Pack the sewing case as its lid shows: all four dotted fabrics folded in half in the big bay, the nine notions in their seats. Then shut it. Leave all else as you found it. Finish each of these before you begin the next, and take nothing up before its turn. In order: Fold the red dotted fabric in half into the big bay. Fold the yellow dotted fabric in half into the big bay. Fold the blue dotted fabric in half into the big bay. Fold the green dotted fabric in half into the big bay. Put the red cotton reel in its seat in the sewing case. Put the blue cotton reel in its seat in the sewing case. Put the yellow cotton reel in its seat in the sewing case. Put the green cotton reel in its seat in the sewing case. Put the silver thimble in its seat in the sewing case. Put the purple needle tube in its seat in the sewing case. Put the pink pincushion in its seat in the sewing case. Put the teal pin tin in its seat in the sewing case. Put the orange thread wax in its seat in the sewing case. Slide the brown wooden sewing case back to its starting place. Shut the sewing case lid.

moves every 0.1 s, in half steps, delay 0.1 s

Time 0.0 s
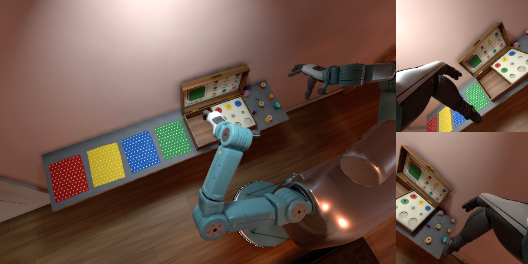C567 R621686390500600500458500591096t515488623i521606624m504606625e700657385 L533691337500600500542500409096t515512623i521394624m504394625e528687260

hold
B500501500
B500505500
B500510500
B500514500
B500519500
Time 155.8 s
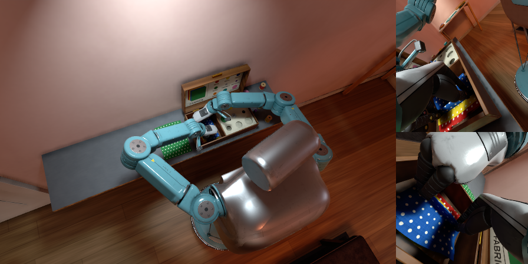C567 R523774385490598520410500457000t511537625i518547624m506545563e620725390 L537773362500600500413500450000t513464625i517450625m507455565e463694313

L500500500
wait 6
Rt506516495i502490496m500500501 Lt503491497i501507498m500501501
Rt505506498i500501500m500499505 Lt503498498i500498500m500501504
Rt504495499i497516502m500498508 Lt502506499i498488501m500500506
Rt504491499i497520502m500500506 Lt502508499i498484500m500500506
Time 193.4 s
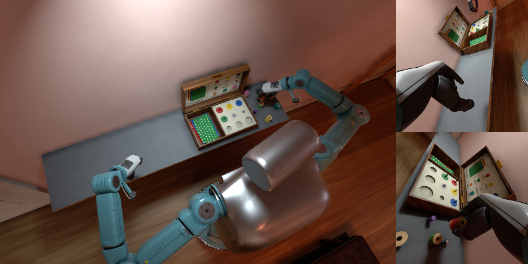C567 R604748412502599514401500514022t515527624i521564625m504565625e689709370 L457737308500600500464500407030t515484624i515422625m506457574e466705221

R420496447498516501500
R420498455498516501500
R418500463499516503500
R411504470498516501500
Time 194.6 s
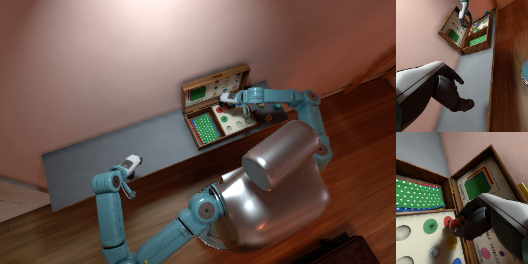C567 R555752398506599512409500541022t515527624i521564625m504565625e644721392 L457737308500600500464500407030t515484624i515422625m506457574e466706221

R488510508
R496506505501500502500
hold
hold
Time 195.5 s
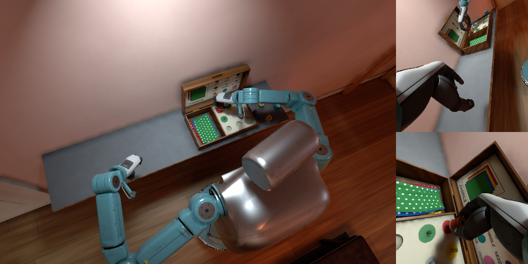C567 R552754400505599513409499541022t515527624i521564625m504565625e643722391 L457737308500600500464500407030t515484624i515422625m506457574e466706221

R500512500
R500514500
R500518500
R500520500
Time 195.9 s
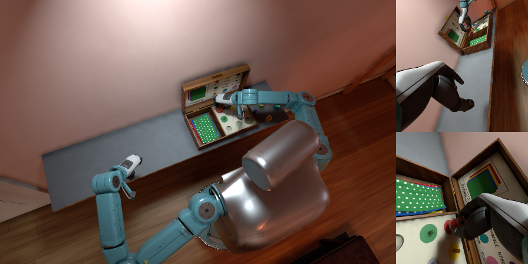C567 R552757400505599513409499541022t515527624i521564625m504565625e643723391 L457737308500600500464500407030t515484624i515422625m506457574e466706221

R500518500
R500514500e502498499
hold
hold
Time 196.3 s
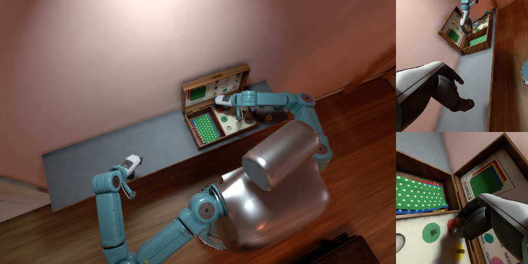C567 R552761400505599513409500541022t515527624i521564625m504565625e644724391 L457737308500600500464500407030t515484624i515422625m506457574e466705221

hold
Rt501509498i500494498m500496499
Rt500503500i500498500m500499500
Rt500499500i500501500m500501500
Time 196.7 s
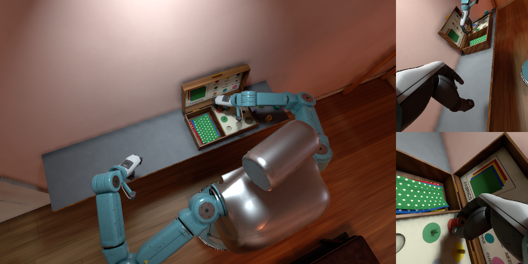C567 R552761400505599513409499541023t515527624i521565625m503565625e644724391 L457737308500600500464500407030t515484624i515422625m506457574e466705221

R500502500t500499500i500501500m500501500
Rt500499500i500502500m500502500
Rt500498500i500503500m500503500
Rt500495500i500506500m500507500
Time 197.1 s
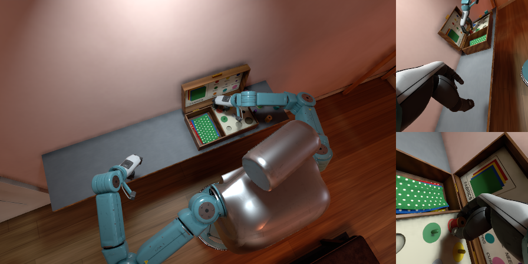C567 R552761400505599513409499541027t515525624i521567626m503567626e644724390 L457737308500600500464500407030t515484624i515422625m506457574e466705221

Rt500493500i500508500m500508500
Rt500495500
Rm501503500
hold
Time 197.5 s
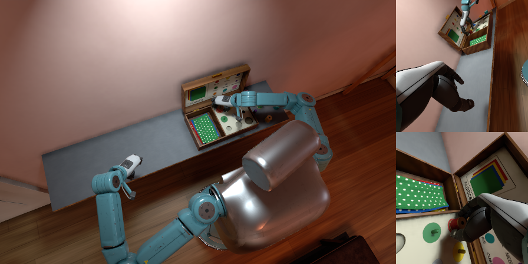C567 R552761400505599513409499541041t515519624i521575626m504575626e644724390 L457737308500600500464500407030t515484624i515422625m506457574e466705221

hold
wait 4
R500492500
R500482500
R500470500
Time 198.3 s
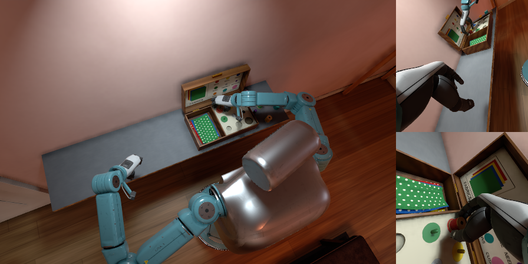C567 R552759400505599513409500541042t515519624i521575626m504575626e644723391 L457737308500600500464500407030t515484624i515422625m506457574e466705221

R502464499
R507458496
R513456494
R518462495
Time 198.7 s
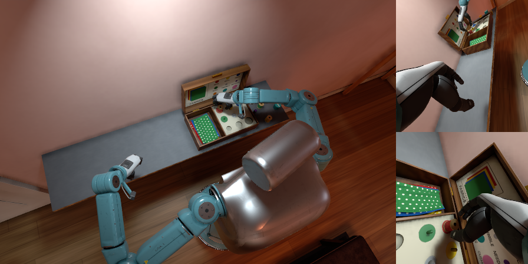C567 R554751399505599513409499541042t515519624i521575626m504575626e644719392 L457737308500600500464500407030t515484624i515422625m506457574e466705221

R520470494
R514484496
hold
hold
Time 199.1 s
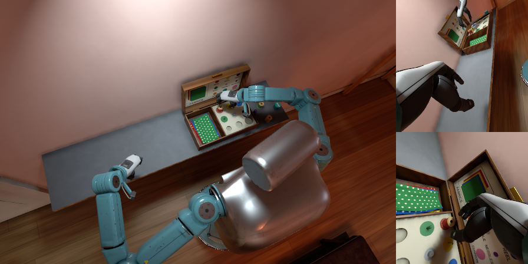C567 R556747398505599513409499541042t515519624i521575626m504575626e646717392 L457737308500600500464500407030t515484624i515422625m506457574e466705221

hold
Lt500501500i500499500
Lt500507501i501492501m500499511
Lt500516501i503483501m499490531
Lt500523499i505477499m498462546
Lt500520498i505484499m499441537
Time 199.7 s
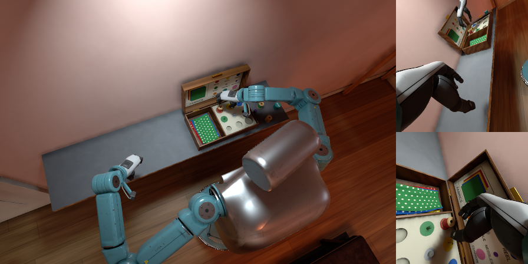C567 R556747398505599513409499541042t515519624i521575626m504575626e646717392 L457737308500600500464500407050t515496625i517409627m505452598e466705221

Lt500513498i503490498m499457518
Lm500475502
Lm500488499
Lm500492499
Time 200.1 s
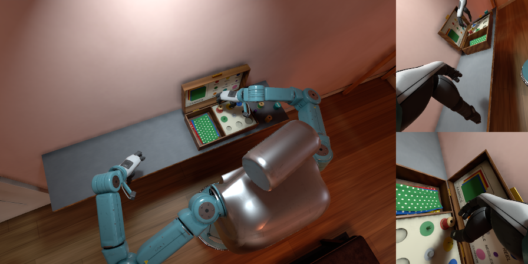C567 R556747398505599513409499541042t515519624i521575626m504575626e646717392 L457737308500600500464500407096t515512623i521395624m504399626e466705221

hold
R503500498t501497500i500502500m500502500 L506500506500502500500t500490501i500505501m500507500
R509498496500498500500 L518500519500506500500t500484501i500511501m500512500
R516496495500496500500i500502500 L530502535500514500500t500485501i500512501m500512500
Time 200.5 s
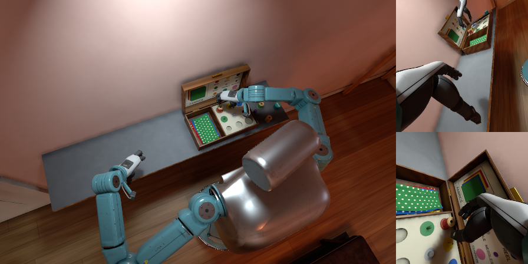C567 R557747398505599513409499541044t515517624i521576626m504576626e647717392 L458737309500600500463500407093t515506624i521398625m504398625e465705222

R522496493500494500500t500499500 L540502550500518500500t500488500i500511500m500512500
R526494492500494500500 L546502556500520500500t500487500i500511500m500512500
R529494493500494500500 L549504556500522500500t500487500i500510500m500512500
R526494492500492500500 L549506556500522500500t500488500i500511500m500512500
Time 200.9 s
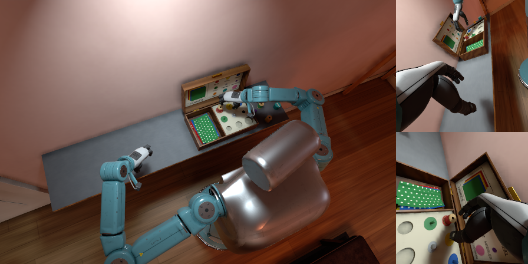C567 R561746396505599513407499537047t515516624i521577626m504577626e653717391 L467738320499600500451500413060t515489624i521414626m504414625e458702232

R527496494499492498500 L547506557500520500500t500490500i500511500m500512500
R526496495499492498500 L546508556500520500500t500497500i500511500m500510500
R526496495500492500500 L548508555502520499500t501493499i500506499m500503499
R525496498500494500500 L548508555502520499500t500501500i500503500m500501500
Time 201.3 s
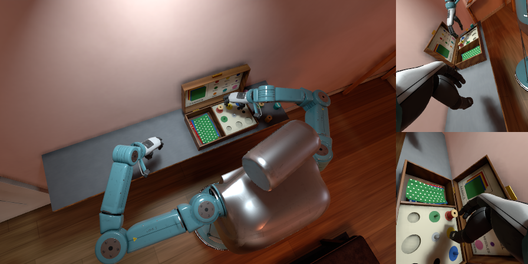C567 R567745395504599514405500532047t515516624i521577626m504577626e659716389 L477739331499600499439499421036t515479624i521428626m504428625e452699246

R526496500500494500500 L548510555500518500500t500499500i500503500m500501500
R524496501500492500500 L546510556500518500500t501488497i500511498m500506499e485486575
R526498502500490500500 L546510556502518499500t500499500i500501500m500502500e490486576
R525498505500492500500 L548510555502518499500e494490578
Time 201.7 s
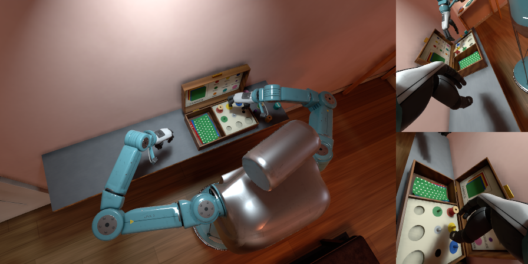C567 R572744395503599514404499526047t515516624i521577626m504577626e665715387 L487741343500600500428499430024t516472623i521435624m504431624e449697262

R523498506500492500500 L548514555500518500500e498492580
R523498509499492498500 L550516561500518500500
R523500509500492500500 L554522563500518500500
R521502510500490500500 L556526564502520499500
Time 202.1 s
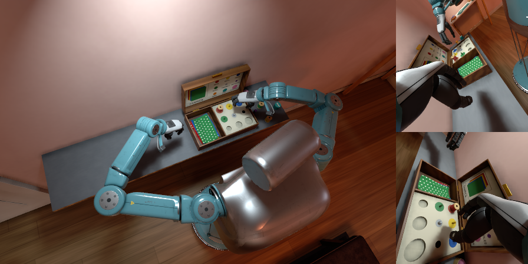C567 R577743396503599514402500521047t515516624i521577626m504577626e670714384 L497744355500600499420499440031t515476624i521431625m504430625e450696280

R522500512500490500500 L557528565502520499500
R522498512500490500500 L552532561500518500500
R524500511500490500500 L547534553501514502500e526508576
R524500511500490500500 L536534541503512501500
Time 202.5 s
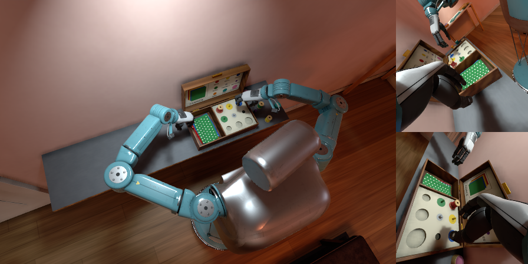C567 R582743399502599515401500513047t515516624i521577626m504577626e675713382 L509751368500600499412499452031t515476624i521431625m504430625e455698298

R522500512500490500500 L526532528502508499500
R522500512500490500500 L515532516502504499500
R522500512500490500500 L508534509
R523500513500490500500 L504536502
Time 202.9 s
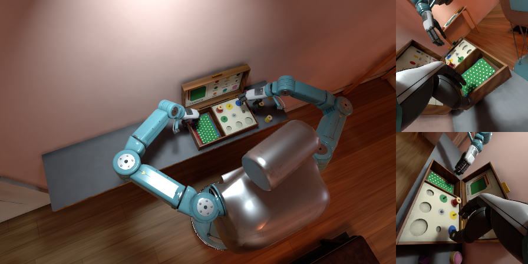C567 R587744401500599515400499506047t515516624i521577626m504577626e679712379 L514758374500600500410500457031t515476624i521431625m504430625e457702304

R523500513500488500500 L503536501
R522500515499490498500 L501534502
R517500511499492498500 L500528500
R512502507 L500518500
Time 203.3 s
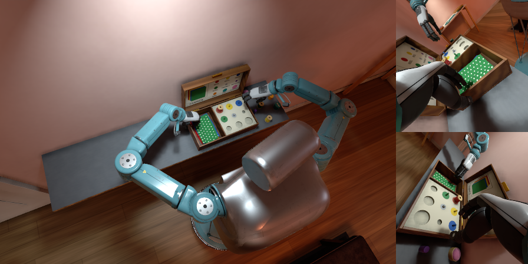C567 R591744404499599514400500499047t515516624i521577626m504577626e681711378 L514764374500600500410500457031t515476624i521431625m504430625e458705304

R504500502500498500500
R500500500
hold
hold
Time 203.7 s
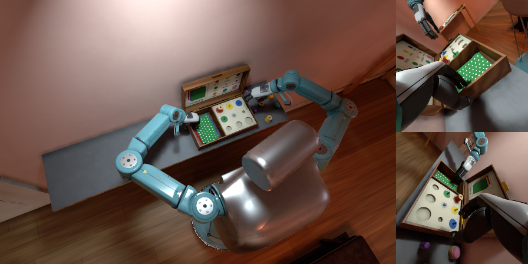C567 R592744404499599514400500497047t515516624i521577626m504577626e682711377 L514767374500600500410500456031t515476624i521431625m504430625e458706305

Lt500496500i500505500m500504500
hold
Lt500496500i500506500m500505500
Lt500496500i500506500m500505500
Lt500496500i500506500m500505500
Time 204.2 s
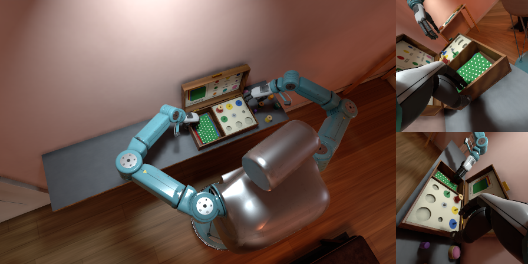C567 R592744404499599514400500497047t515516624i521577626m504577626e682711377 L514767374500600500410500456022t515472624i521436626m504435625e458706305

Lt500496500i500506500m500505500
Lt500496500i500506500m500505500
Lt500496500i500506500m500505500
Lt500496500i500506499m500505500
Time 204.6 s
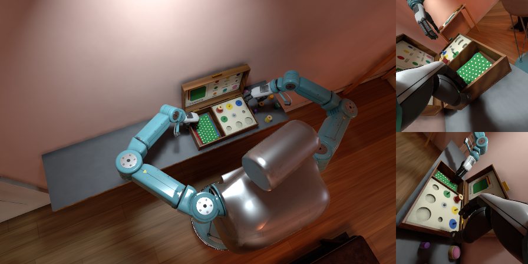C567 R592744404499599514400500497047t515516624i521577626m504577626e682711377 L514767374500600500410500456010t515467624i521444626m504442625e458706305

Lt500496500m500505500
Lt500496500i500501499m500505500
Lt500499500i500502500m500500499
Lt501491497i499508497m500503498
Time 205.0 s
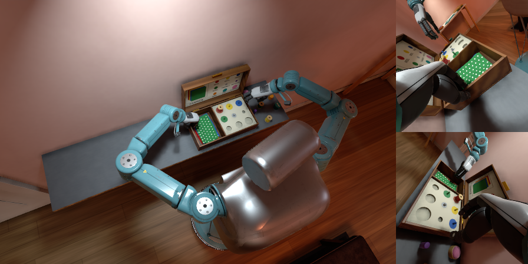C567 R592744404499599514400500497047t515516624i521577626m504577626e682711377 L514767374500600500410500456004t516464625i521446626m504446626e458706305

Lt502481493i499515494m500506497
Lt502476489i499519491m500509495
L499500498
Lt502476490i499519492m501509496
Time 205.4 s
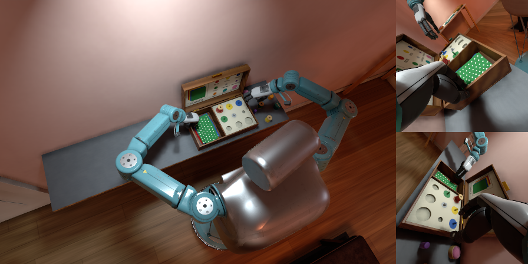C567 R592744404499599514400500497047t515516624i521577626m504577626e682711377 L514767374500600500410500457000t514462624i518447625m503446625e458706305

Li502519492
hold
hold
L493500497
L486500493
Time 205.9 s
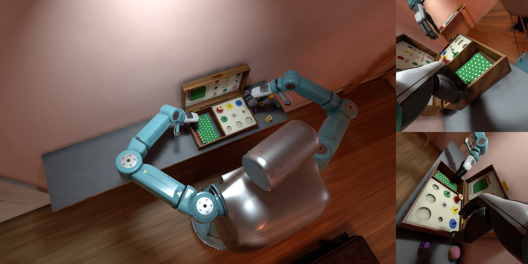C567 R592744404499599514400500497047t515516624i521577626m504577626e682711377 L514767374500600500410500456000t515462624i520447626m504446625e458706304

L476500489e493494486
L468500485
L463500484
L463500484
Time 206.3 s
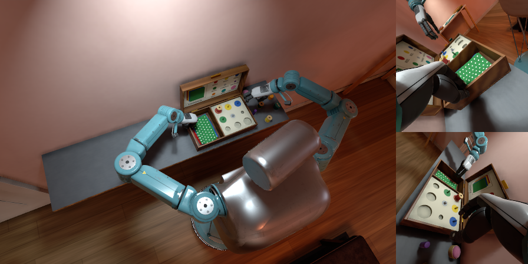C567 R592744405499599514400500497047t515516624i521577626m504577626e682711377 L511767372500600501410501457000t515461624i520446626m504445626e456705301

L466500484
L465500483t502479490i500521490m501511494
L465500483
L465500483
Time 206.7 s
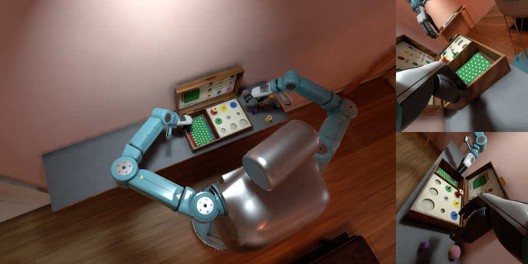C567 R592744405499599514400500497047t515516624i521577626m504577626e682711377 L505767369500600501410501457000t515461624i520446626m505446626e454706296

L466500484
L466500484
L463500484
L463500484
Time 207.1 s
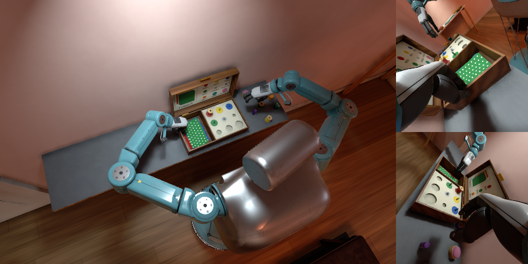C567 R592744405499599514400500497047t515516624i521577626m504577626e682711377 L499767366500600501410501457000t515461623i520446626m505446625e452706292

L465500483e494492480
L465500483
L465500483
L463500484
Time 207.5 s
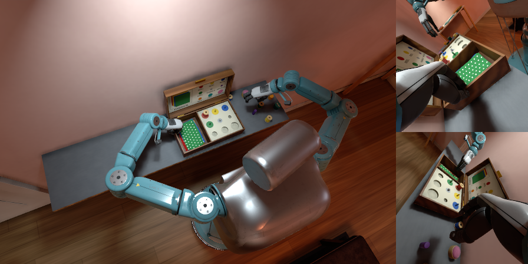C567 R592744405499599514400500497047t515516624i521577626m504577626e682711377 L493767363500600501410501457000t515461623i520446626m505446625e451706288

L465500483
L465500483
L471500485
L476500489
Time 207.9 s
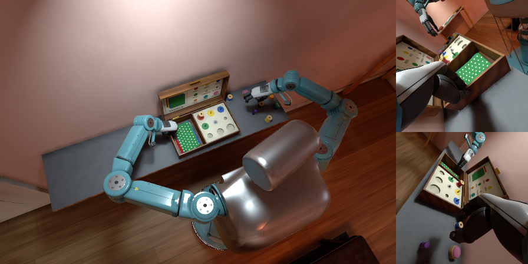C567 R592744405499599514400500497047t515516624i521577626m504577626e682711377 L488767361501600501410501457000t515461623i519446626m505446625e450706284

L483500492
hold
hold
hold
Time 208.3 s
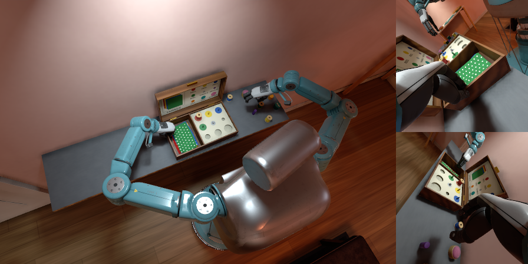C567 R592744404499599514400500497047t515516624i521577626m504577626e681711377 L486767360500600501410501457000t515462623i519447626m505446625e450706283

hold
hold
hold
hold
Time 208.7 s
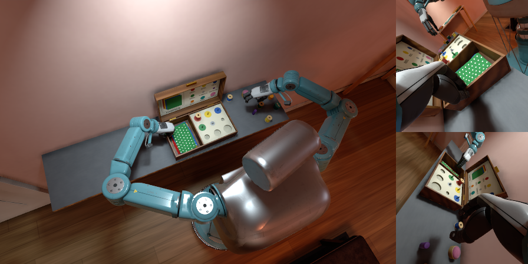C567 R592744404499599514400500497047t515516624i521577626m504577626e681711377 L485767359500600500410500456000t515462624i519447626m505447625e450706283

R486504514500496500500
R468512531500492500500
R452522546500490500500e447516535
R443532552500488500500
